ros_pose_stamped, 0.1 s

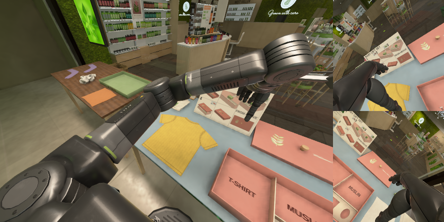R 324 -503 413, 0 0 -100, 100 0 0, 96, tips 15 -12 123, 21 106 124, 4 106 125, -13 107 122, -28 104 102. L 499 -63 366, 0 0 -100, -100 0 0, 96, tips 15 12 123, 21 -106 124, 4 -106 125, -13 -107 122, -28 -104 102. Base. Head 30 40. Camera 72 39 633, 65 38 -65, 50 -87 -1
right_pose: {position: {x: 0.3242, y: -0.5032, z: 0.4131}, orientation: {x: -0.707, y: -0.707, z: 0.000, w: 0.000}}
right_gripper: {position: 0.0960}
right_thumb: {thumb_x: 0.0149, thumb_y: -0.0120, thumb_z: 0.1231}
right_index: {index_x: 0.0211, index_y: 0.1056, index_z: 0.1242}
right_middle: {middle_x: 0.0039, middle_y: 0.1063, middle_z: 0.1253}
right_ring: {ring_x: -0.0126, ring_y: 0.1067, ring_z: 0.1216}
right_little: {little_x: -0.0282, little_y: 0.1043, little_z: 0.1022}
left_pose: {position: {x: 0.4988, y: -0.0626, z: 0.3659}, orientation: {x: -0.707, y: 0.707, z: 0.000, w: 0.001}}
left_gripper: {position: 0.0960}
left_thumb: {thumb_x: 0.0151, thumb_y: 0.0120, thumb_z: 0.1231}
left_index: {index_x: 0.0211, index_y: -0.1057, index_z: 0.1242}
left_middle: {middle_x: 0.0040, middle_y: -0.1062, middle_z: 0.1253}
left_ring: {ring_x: -0.0125, ring_y: -0.1069, ring_z: 0.1216}
left_little: {little_x: -0.0281, little_y: -0.1044, little_z: 0.1022}
base: {forward: 0.0000, left: 0.0000, turn_left: 0.000}
head: {pan: 0.523, tilt: 0.699}

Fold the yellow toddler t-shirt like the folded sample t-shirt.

right_pose: {position: {x: 0.3249, y: -0.5009, z: 0.4141}, orientation: {x: -0.707, y: -0.707, z: 0.001, w: 0.000}}
left_pose: {position: {x: 0.4997, y: -0.0602, z: 0.3659}, orientation: {x: -0.707, y: 0.707, z: 0.000, w: 0.001}}
base: {forward: 0.0084, left: 0.0602, turn_left: -0.029}
